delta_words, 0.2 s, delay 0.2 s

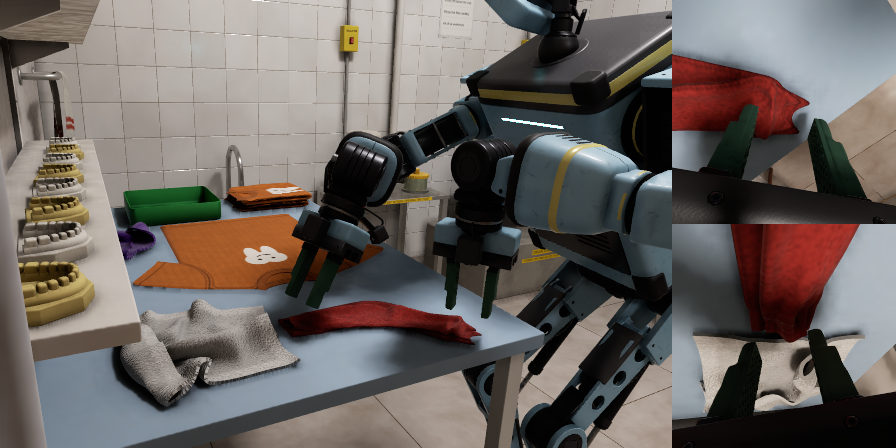R -39 317 699, -38 86 -34, 68 1 -73, 39. L 206 320 686, -1 100 0, 87 1 -50, 42. Base. Camera 1129, 1 28 96, 100 -3 0

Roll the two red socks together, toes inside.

R right 24 up 28 away 56 tipaway 4 ccw 5 tipright 3 open 18 L left 6 up 46 away 7 tipaway 0 open 3
